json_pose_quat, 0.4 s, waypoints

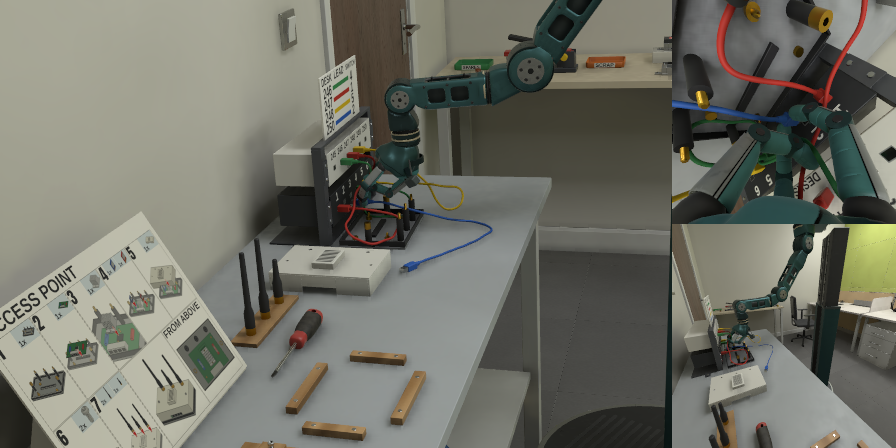R 524 300 867, 52 31 -79, 68 41 61, 23, tips 0 29 105, 14 8 150, -12 7 149. Base. Camera -857 1804 1556, 66 -67 -34, -73 -68 -8
{"arm": {"position": [0.524, 0.300, 0.867], "rotation": [0.159, 0.463, 0.826, 0.279], "gripper": 0.023, "thumb": [0.000, 0.029, 0.105], "index": [0.014, 0.008, 0.150], "middle": [-0.012, 0.007, 0.149]}, "base": [0.000, 0.000, 0.000]}

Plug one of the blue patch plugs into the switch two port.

{"arm": {"position": [0.541, 0.305, 0.867], "rotation": [0.155, 0.465, 0.826, 0.279], "gripper": 0.008, "index": [-0.004, -0.002, 0.139], "middle": [0.005, -0.003, 0.137]}}
